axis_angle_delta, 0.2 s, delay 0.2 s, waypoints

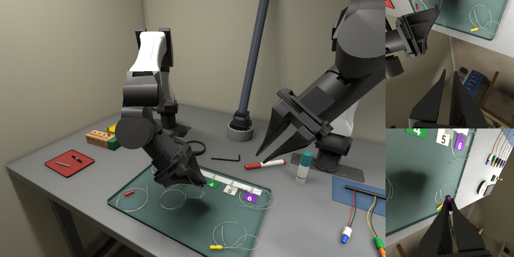R 402 39 87, -6 72 -69, -44 60 67, 7. L 419 168 209, 44 -56 -70, 30 83 -47, 14. Camera 751 217 422, -77 -44 -46, -49 87 -1

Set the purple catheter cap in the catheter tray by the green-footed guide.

right position: -0.7 0.1 -4.3; rotation: -0.70 -0.11 0.71 11.6; gripper: 0.4
left position: 0.1 0.0 0.0; rotation: -0.44 0.09 0.89 0.6; gripper: 1.4
